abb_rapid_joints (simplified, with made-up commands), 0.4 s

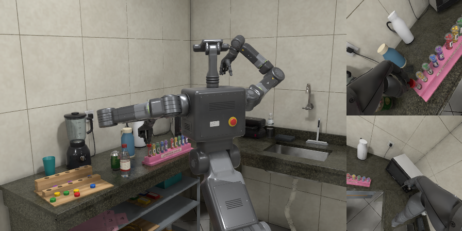R joints 126 64 -72 102 -88 106 -142, 391 -329 539, 0 0 -100, 100 0 0, 96, tips 15 -12 123, 21 106 124, 4 106 125, -13 107 122, -28 104 102. L joints 71 58 -86 129 37 -80 81, 418 205 145, 0 0 -100, -100 -10 0, 2, tips 15 -36 124, 24 -53 126, 6 -53 126, -10 -40 66, -22 -39 60. Torso joints 331. Base. Camera -1383 804 681, 90 -39 -19, -40 -92 -1
T_ROB_R: MoveAbsJ [125.7,63.6,-72.0,101.8,-87.6,105.9,-141.7], v10, fine, tool0;
T_ROB_R: g_MoveTo 96.0;
T_ROB_R: Set_thumb [15.0,-12.0,123.1];
T_ROB_R: Set_index [21.1,105.6,124.2];
T_ROB_R: Set_middle [4.0,106.3,125.3];
T_ROB_R: Set_ring [-12.5,106.7,121.6];
T_ROB_R: Set_little [-28.1,104.4,102.2];
T_ROB_L: MoveAbsJ [71.2,57.7,-85.8,128.8,37.3,-79.6,81.2], v10, fine, tool0;
T_ROB_L: g_MoveTo 1.9;
T_ROB_L: Set_thumb [15.3,-36.5,124.2];
T_ROB_L: Set_index [24.1,-53.5,125.8];
T_ROB_L: Set_middle [6.2,-53.4,125.7];
T_ROB_L: Set_ring [-10.2,-39.9,65.6];
T_ROB_L: Set_little [-21.5,-38.7,59.5];
Set_torso [330.5];
Set_base [0.0,0.0,0.0];

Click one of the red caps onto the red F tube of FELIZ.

T_ROB_R: MoveAbsJ [125.8,63.6,-72.0,101.7,-87.6,106.0,-141.8], v10, fine, tool0;
T_ROB_L: MoveAbsJ [71.8,57.5,-87.3,128.5,36.8,-78.9,81.9], v20, fine, tool0;
T_ROB_L: g_MoveTo 0.0;
T_ROB_L: Set_thumb [15.4,-42.9,124.3];
T_ROB_L: Set_index [23.2,-50.5,125.5];
T_ROB_L: Set_middle [6.1,-50.7,125.6];
T_ROB_L: Set_ring [-10.3,-39.8,65.7];
T_ROB_L: Set_little [-21.1,-38.6,59.8];
Set_base [-0.1,0.1,0.0];
